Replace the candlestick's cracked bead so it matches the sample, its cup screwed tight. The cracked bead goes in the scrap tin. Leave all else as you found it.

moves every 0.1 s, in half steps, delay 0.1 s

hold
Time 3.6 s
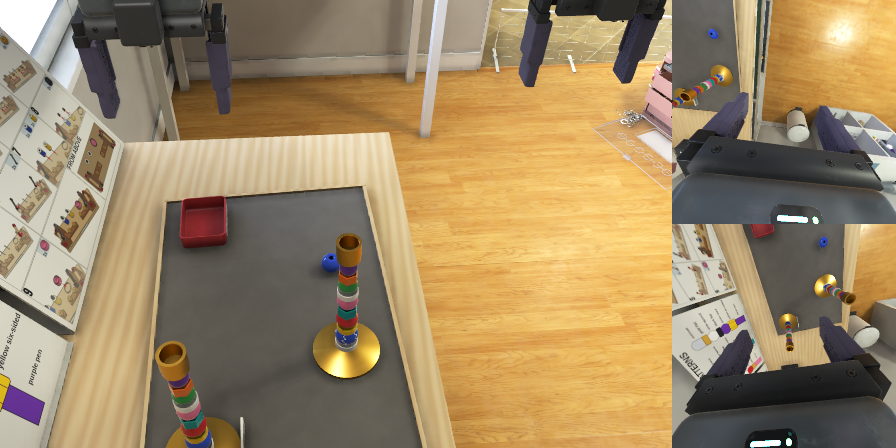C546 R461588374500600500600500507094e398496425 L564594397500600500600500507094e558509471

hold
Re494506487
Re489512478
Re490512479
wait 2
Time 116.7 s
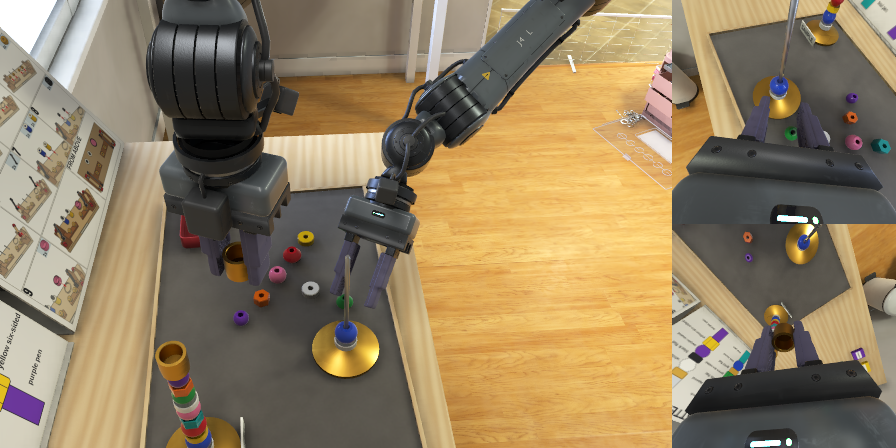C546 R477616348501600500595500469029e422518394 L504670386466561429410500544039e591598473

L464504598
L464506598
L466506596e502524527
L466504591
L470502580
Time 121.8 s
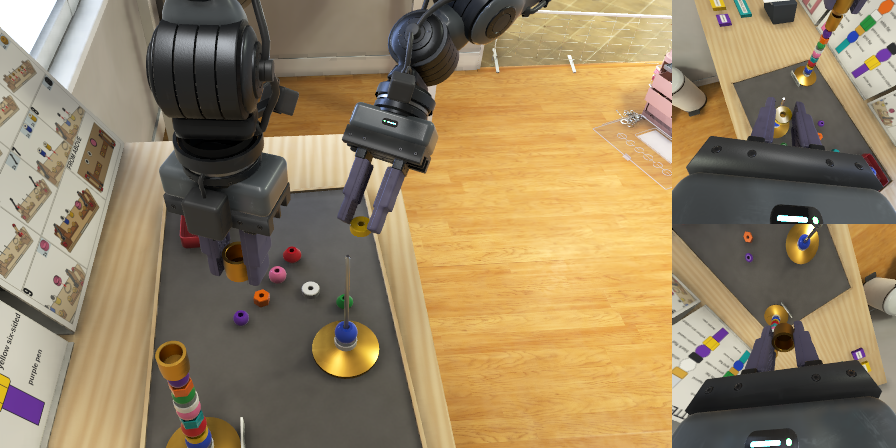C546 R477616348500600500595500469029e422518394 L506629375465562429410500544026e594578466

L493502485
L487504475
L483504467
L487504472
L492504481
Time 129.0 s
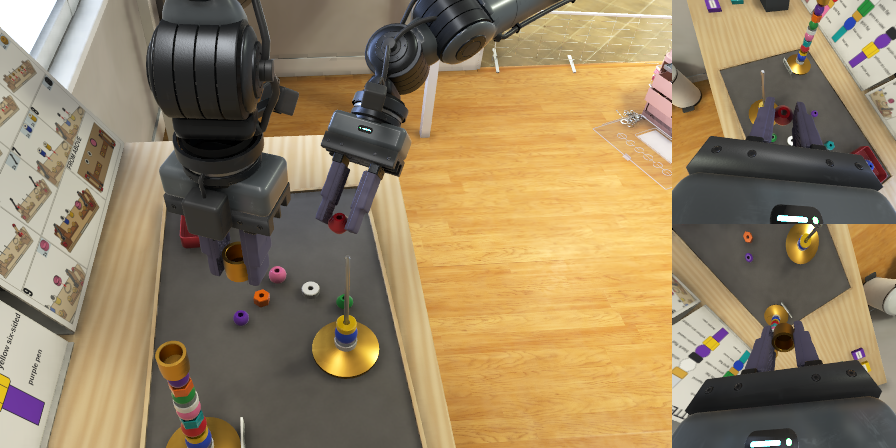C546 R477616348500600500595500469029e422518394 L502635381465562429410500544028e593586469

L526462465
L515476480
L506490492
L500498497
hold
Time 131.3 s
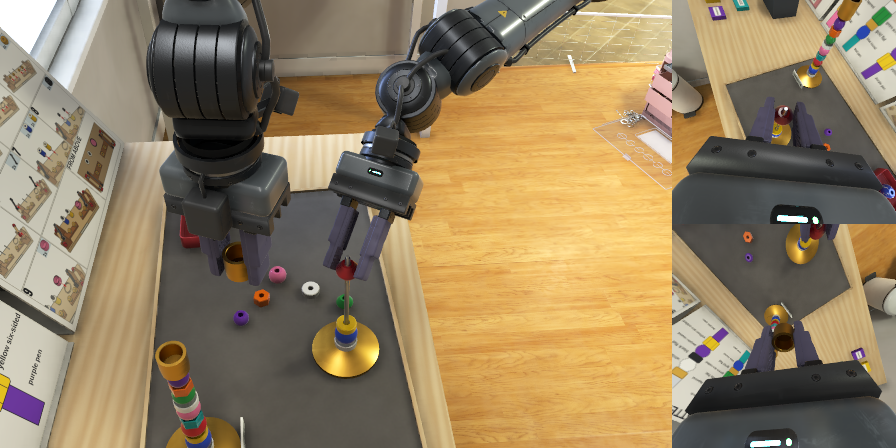C546 R477616348500600500595500469029e422518394 L502645368466562429410500544028e587591463

L500580500
L500562500
L503540500
L501524502499500498510
L500510500
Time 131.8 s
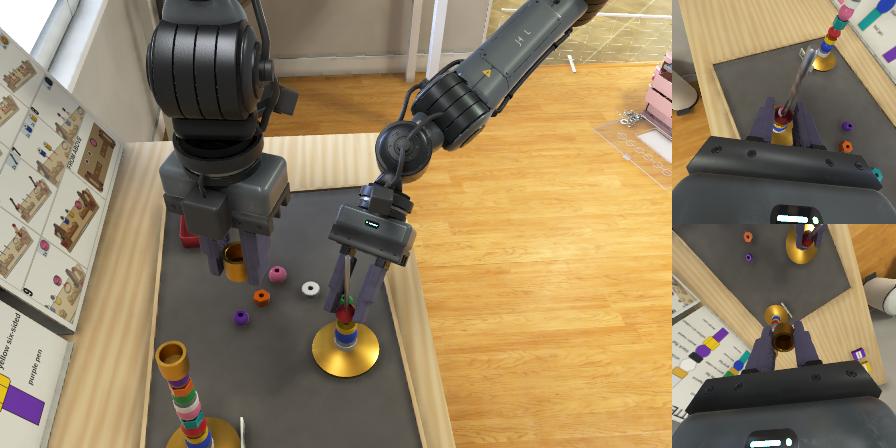C546 R477616348500600500595500469029e422518394 L503662367466561429410500544028e584599464

hold
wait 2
L500500500
hold
hold
L505498512
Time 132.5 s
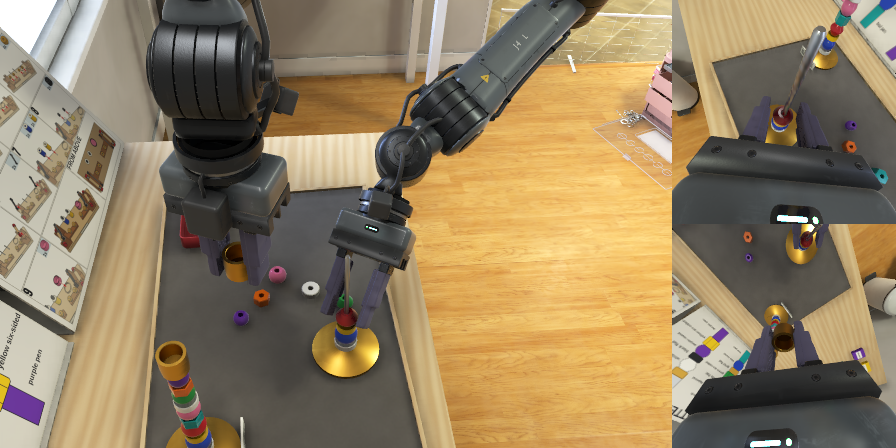C546 R477616348500600500595500469029e422518394 L503663368466561429410501544038e583599464

L509494524
L513490541
L509490555
L486498561
L456504560501500502503
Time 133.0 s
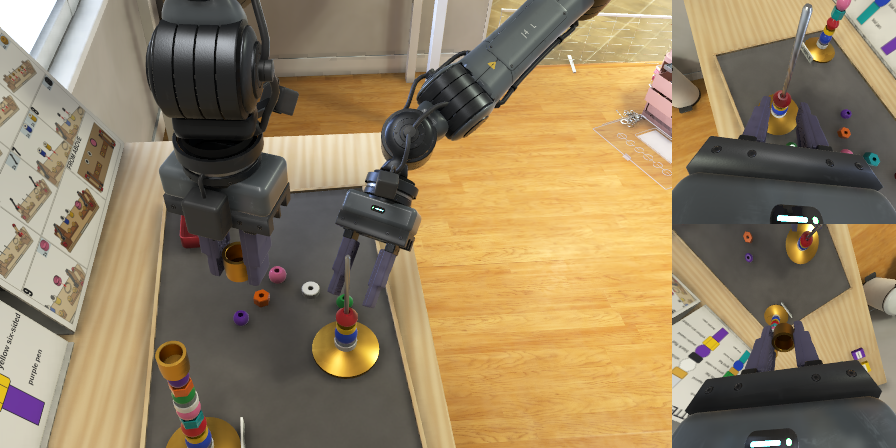C546 R477616348501600500595500469029e422518394 L505661378466561429410501543038e589599471

L434508561e486520499
L425510563
L422512565
L423512567
L423510567
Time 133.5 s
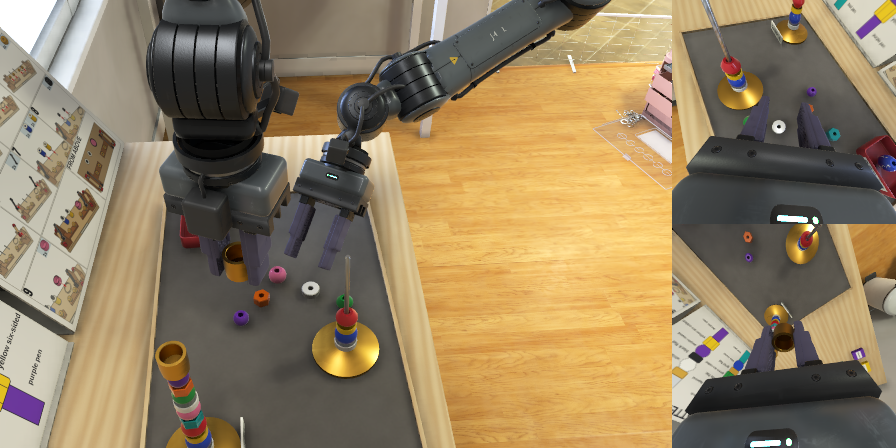C546 R477616348500600500595500469029e422518394 L486664395466562429410500544041e583607470

L428512563
L437518553
L451524541500500500503
L472526523
L489524509
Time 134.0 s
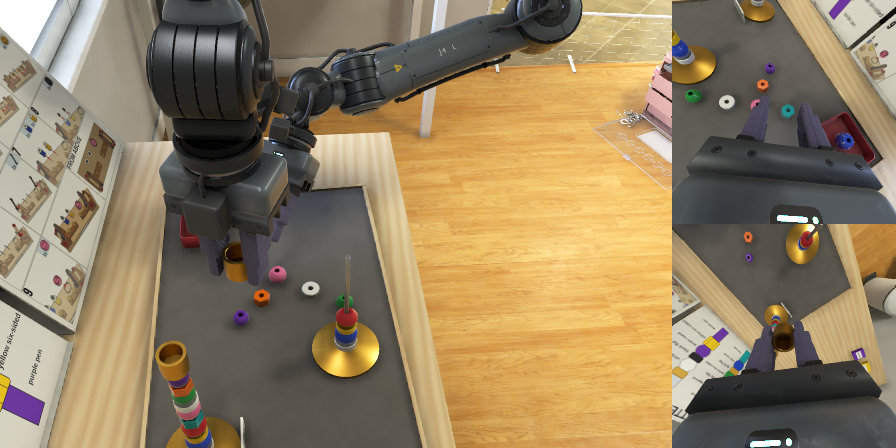C546 R477616348500600500595500469029e422518394 L469669410466562429410500544041e573614467

L497514503
L498506501500502500503
hold
hold
hold
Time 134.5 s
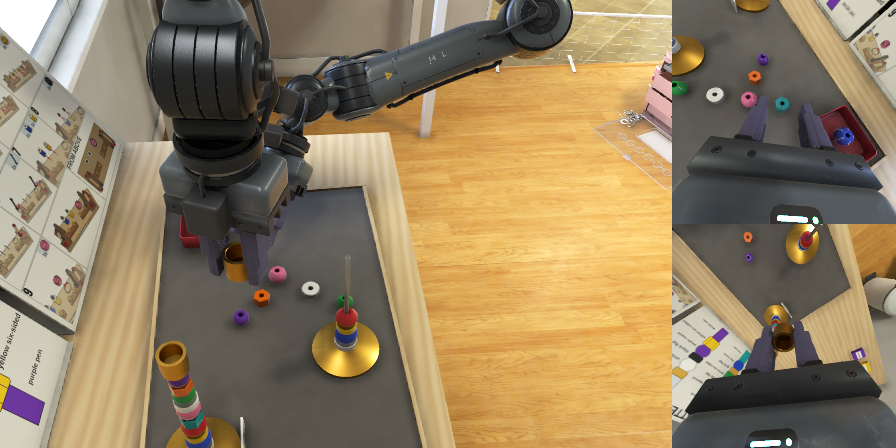C546 R477616348500600500595500469029e422518394 L468672411465562429410500544044e573614467

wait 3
L496506493
L493512482
L488522473
L486528470500500500491
L488528479
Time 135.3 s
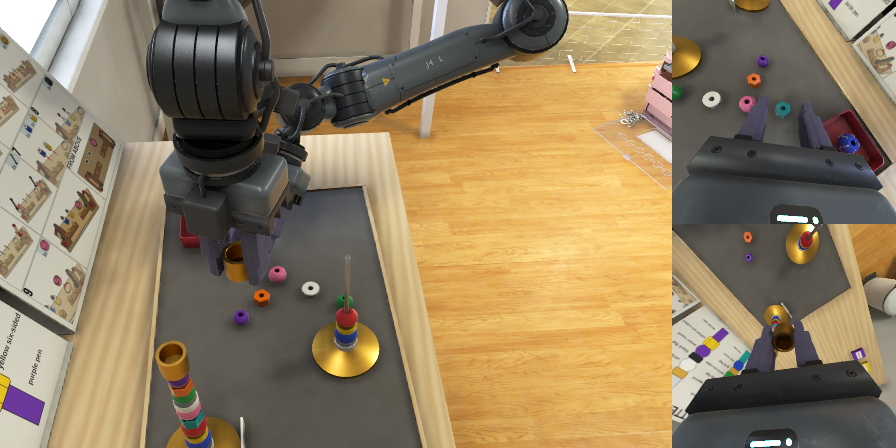C546 R477616348500600500595500469029e422518394 L466675406465562429410500544044e569616466

L495522491
L502512499
hold
L500500500
L499500498500500500478
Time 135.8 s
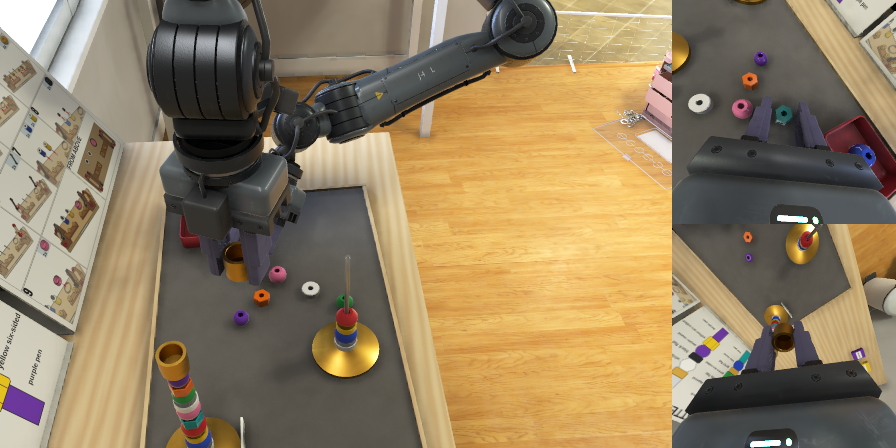C546 R477616348500600500595500469029e422518394 L466679404465562429410500544035e567617466

hold
L500500500
hold
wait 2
L500486500
L500470500
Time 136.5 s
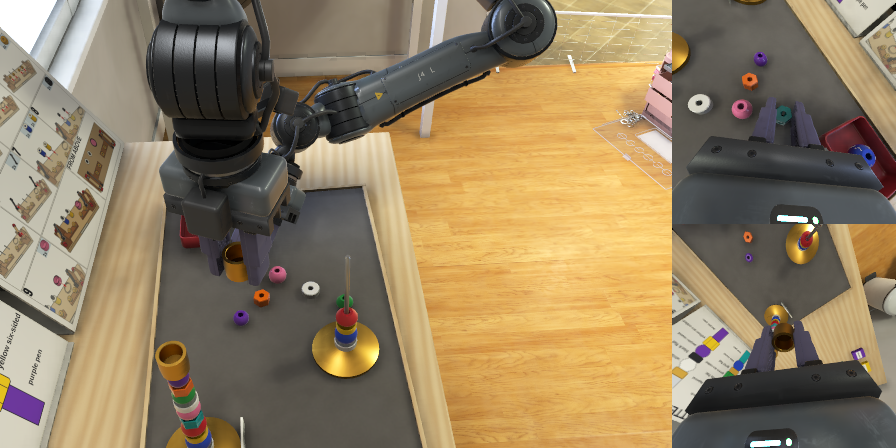C546 R477616348500600500595500469029e422518394 L465679404465562429410500544024e567617465

L505444496
L514422491
L533416477
L553424464
L565432453
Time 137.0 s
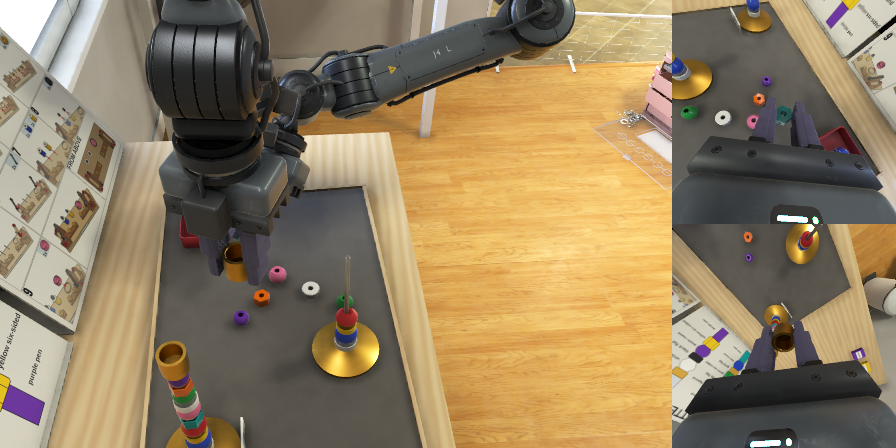C546 R477616348500600500595500469029e421518394 L470661401465562429410500544024e576611467

L570436449
L573438450
L573438450
L573438450
L571438451
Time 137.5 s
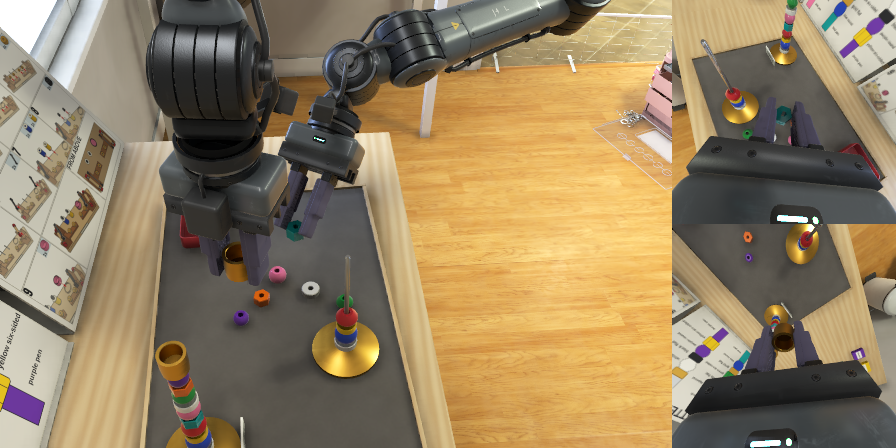C546 R477616348500600500595500469029e422518394 L490643387465561429410500544024e587601470

L568442454
L561448457
L542462470
L526478481
L511490491
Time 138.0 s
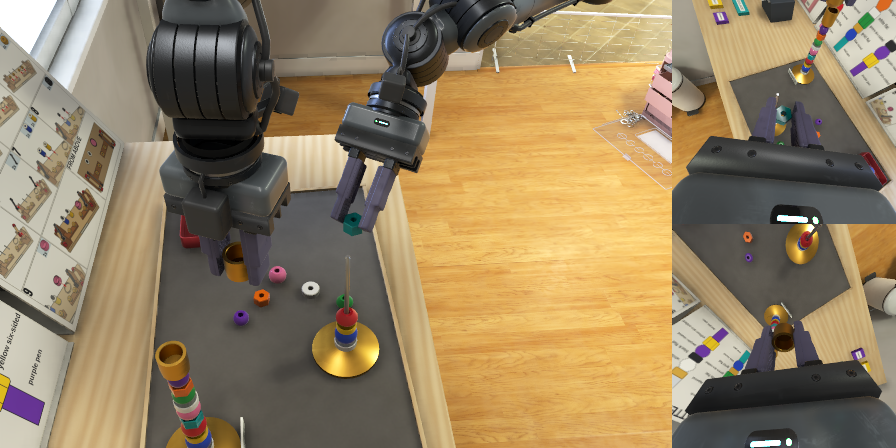C546 R477616348500600500595500469029e422518394 L506630376465562429410500544024e592591470

hold
hold
hold
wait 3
L496502493
L493502485
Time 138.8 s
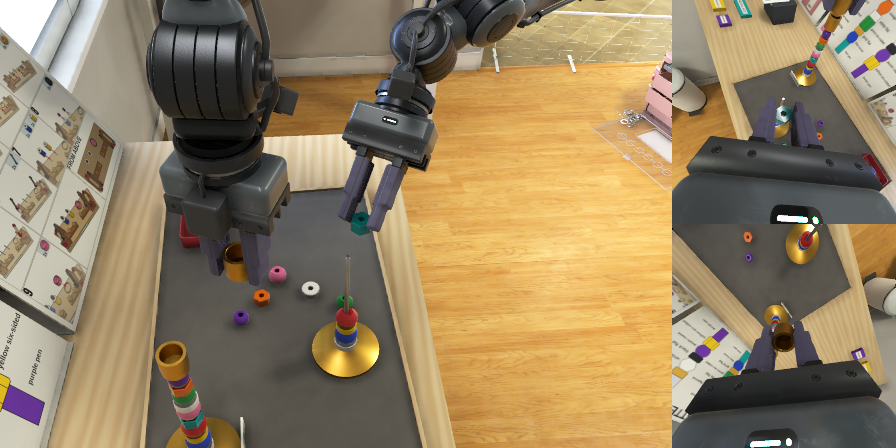C546 R477616348500600500595500469029e422518394 L506629376465562429410500544024e592591469

L488504473
L485506466
L486504470
L489504481
L495510491
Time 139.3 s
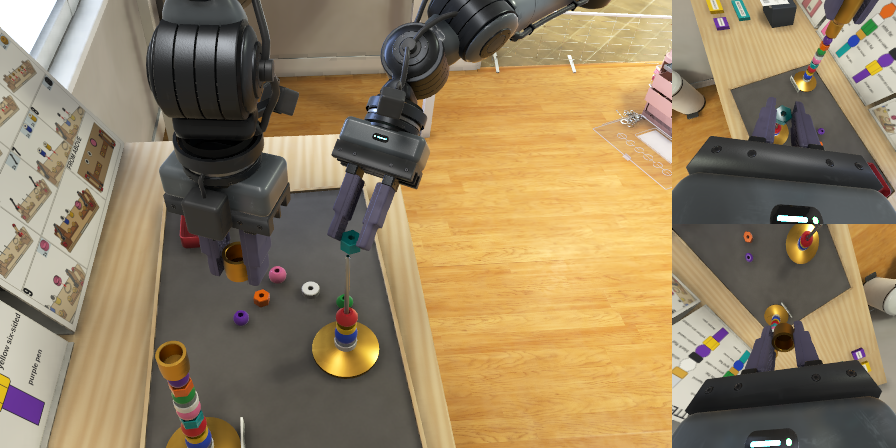C546 R477616348500600500595500469029e422518394 L503630368465562429410500544024e587592464

L500518497
L501528502
L500540500
L500564500
L500584500
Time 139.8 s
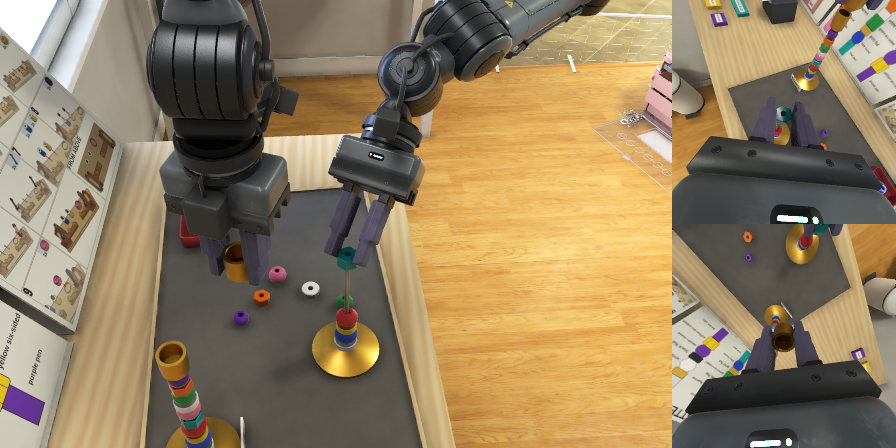C546 R477616348500600500595500469029e422518394 L502638368465562429410500544024e586597466

L500584500
L500572500
L501550502
L500528500500498500511
L500514500500498500500
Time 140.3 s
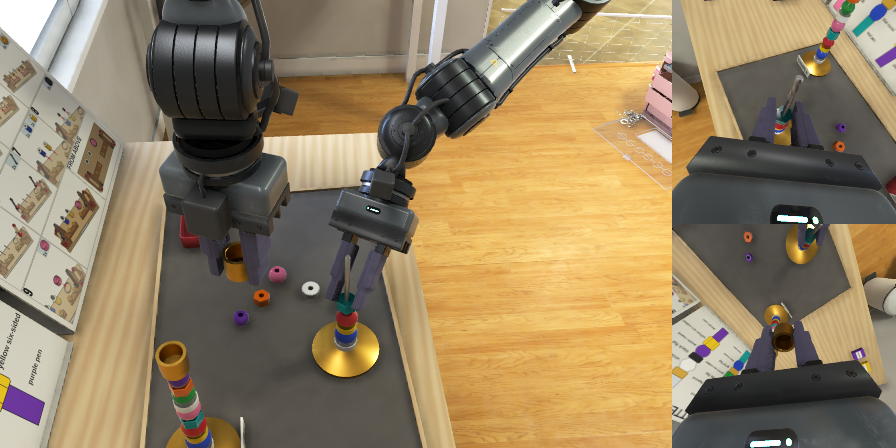C546 R477616348500600500595500469029e422518394 L503657368465562429410500544024e583604468

hold
hold
hold
hold
hold
L506496510
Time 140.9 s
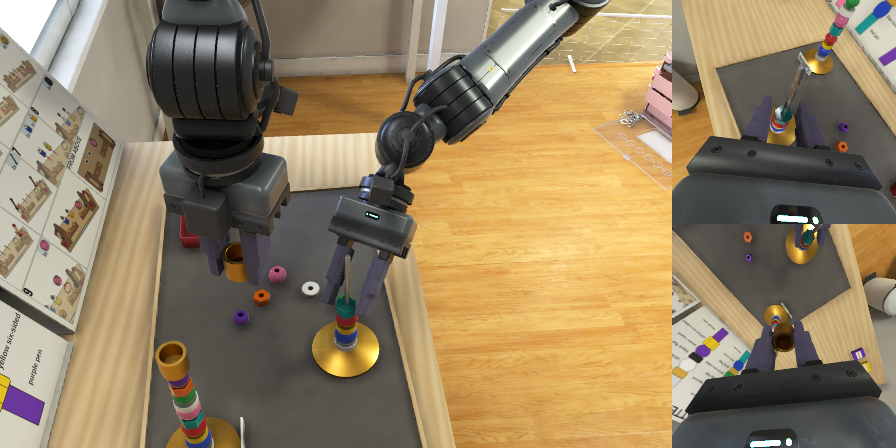C546 R477616348500600500595500469029e422518394 L502658368466562429410500543035e583604468

L509494524
L513492541
L512494555500500500503
L490504560
L463516562500500500504
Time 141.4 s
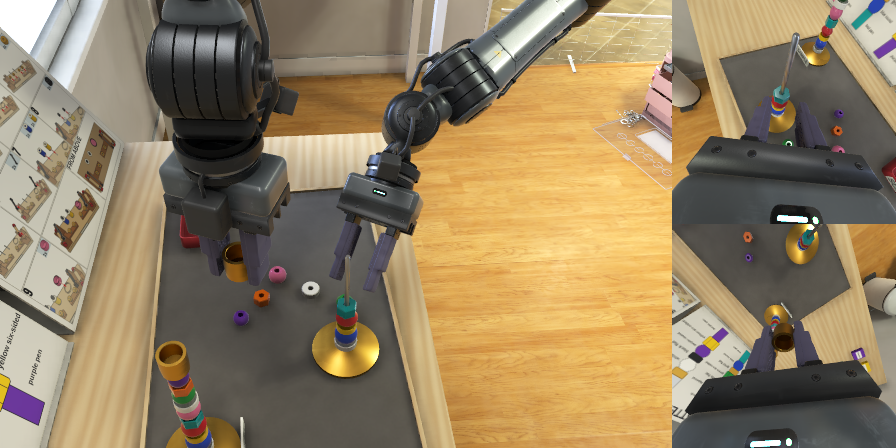C546 R477616348501600500595499469029e422518394 L504657380466562429410500543035e589604476

L442522564
L434526568500500500506e484528508
L433528569
L436528567
L444532557
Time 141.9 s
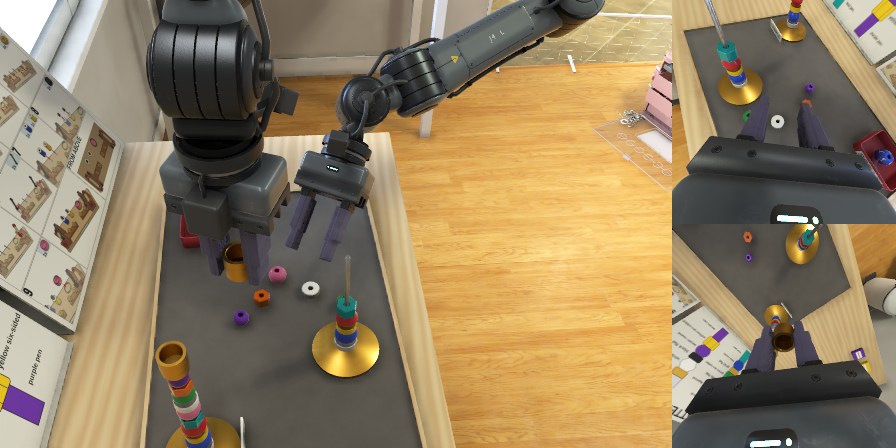C546 R477616348500600500595500469029e422518394 L487664398466562429410500543041e584613479

L456536544
L476532525
L492526509
L498514501
L500506500
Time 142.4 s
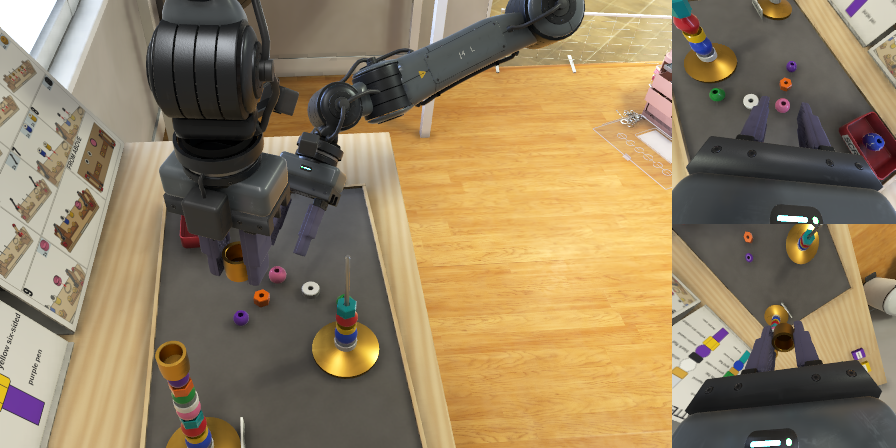C546 R477616348500600500595500469029e422518394 L481671405466562429410500543041e580618480

hold
hold
hold
L496504493
L492512484
L485522473500502500500
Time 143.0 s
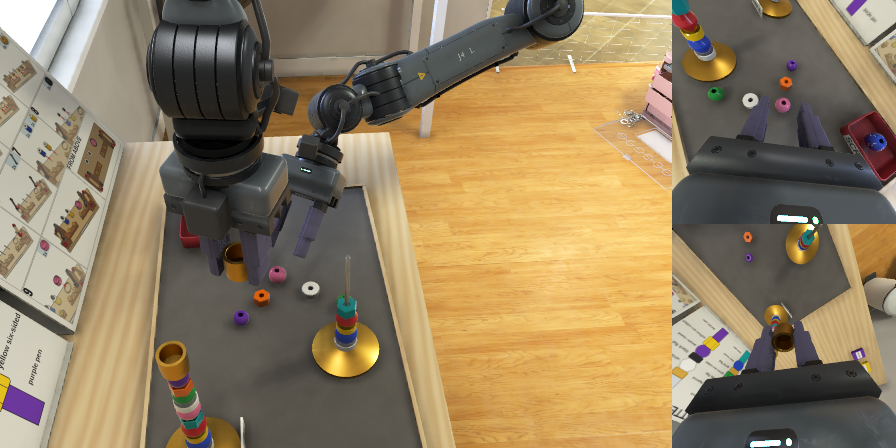C546 R477616348500600500595500469029e422518394 L480672404466562429410500543041e579618479

L483530470500502500494
L490528479
L496522493
L500512500
L500504500
